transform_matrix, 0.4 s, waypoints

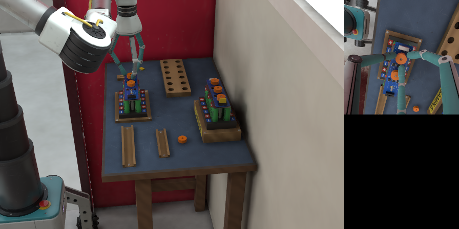R 436 17 102, 0 0 -100, 96 -27 0, 27, tips 0 -20 199, 17 10 199, -17 10 200. Camera 410 -1320 804, 10 83 -55, 99 -12 -1
matrix: 0.275 0.962 0.000 0.436 0.962 -0.275 0.003 0.017 0.003 -0.001 -1.000 0.102; gripper: 0.027; thumb: 0.000 -0.020 0.199; index: 0.017 0.010 0.199; middle: -0.017 0.010 0.200

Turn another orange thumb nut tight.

matrix: -0.724 0.690 -0.003 0.436 0.690 0.724 0.004 0.017 0.005 0.001 -1.000 0.102; gripper: 0.031; thumb: 0.000 -0.022 0.199; index: 0.018 0.011 0.199; middle: -0.019 0.011 0.200
